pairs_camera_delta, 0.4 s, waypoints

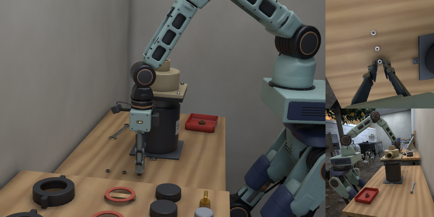R -69 171 1302, -5 96 28, 6 -28 96, 21. Camera 571, 4 -96 -28

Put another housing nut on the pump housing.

position x=-2 y=+14 z=+5 rotation rx=+0.0 ry=+0.0 rz=+0.1
